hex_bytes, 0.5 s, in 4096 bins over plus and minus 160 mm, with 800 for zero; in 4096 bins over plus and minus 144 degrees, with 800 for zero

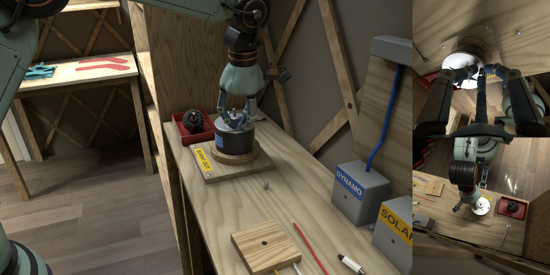R 60 319 642, -3 99 11, -59 7 -81, 14, tips 0 -15 146, 13 7 147, -13 8 146. Base. Camera 442, -3 48 88, 100 6 0

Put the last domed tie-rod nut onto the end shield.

7EB7EE7048008007E3D5C8007C18008328297FE7C481A7FF800800800
